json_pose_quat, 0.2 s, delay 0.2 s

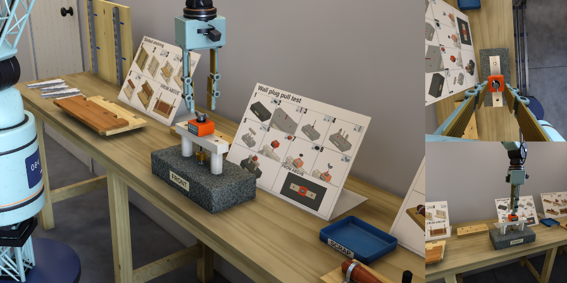R 751 -237 268, 1 0 -100, -87 -48 0, 50. Base. Camera 877 -1684 766, -6 92 -39, 100 7 1
{"arm": {"position": [0.751, -0.237, 0.268], "rotation": [0.000, -0.862, 0.508, -0.003], "gripper": 0.050}, "base": [0.000, 0.000, 0.000]}

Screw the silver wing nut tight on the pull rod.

{"arm": {"position": [0.751, -0.237, 0.350], "rotation": [0.002, -0.861, 0.508, 0.002], "gripper": 0.100}}
